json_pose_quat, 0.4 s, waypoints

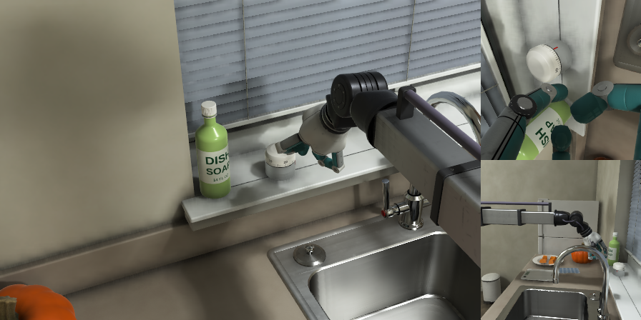R 48 -919 102, 9 -62 -78, 53 69 -49, 9, tips 0 0 147, 17 9 108, -16 10 108. Camera 518 40 815, -28 -78 -56, -93 36 -5
{"arm": {"position": [0.048, -0.919, 0.102], "rotation": [0.132, 0.248, 0.911, -0.303], "gripper": 0.009, "thumb": [0.000, 0.000, 0.147], "index": [0.017, 0.009, 0.108], "middle": [-0.016, 0.010, 0.108]}}

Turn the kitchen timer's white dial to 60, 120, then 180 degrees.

{"arm": {"position": [0.048, -0.892, 0.107], "rotation": [0.130, 0.244, 0.907, -0.317]}}
